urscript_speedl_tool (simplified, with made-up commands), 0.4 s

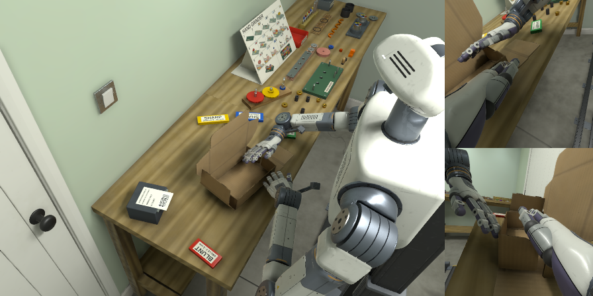R 197 1103 929, -10 68 -72, -75 -53 -40, 30, tips 55 104 74, 27 144 96, 4 153 102, -17 145 98, -40 123 85. L 260 1098 786, 29 94 16, 30 7 -95, 29, tips 55 -104 74, 27 -143 97, 5 -152 103, -16 -142 100, -39 -121 88. Base. Camera 1136, 1 73 68, 100 -2 0

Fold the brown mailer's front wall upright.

right: speedl(in_tool([-0.077, -0.011, 0.027, 0.01, -0.77, -0.50]), a=5)
right: rq_move(177)
right: set_thumb([0.000, 0.000, 0.000])
right: set_index([0.000, 0.000, 0.000])
right: set_middle([0.000, 0.000, 0.000])
right: set_ring([0.000, 0.000, 0.000])
right: set_little([0.000, -0.005, 0.005])
left: speedl(in_tool([-0.003, 0.000, -0.003, -0.02, -0.04, 0.00]), a=5)
left: rq_move(176)
left: set_thumb([0.000, 0.000, 0.000])
left: set_index([0.000, 0.000, 0.000])
left: set_middle([0.000, -0.002, -0.004])
left: set_ring([-0.001, -0.005, -0.006])
left: set_little([0.000, 0.000, 0.000])
set_base([0.000, 0.000, 0.000])
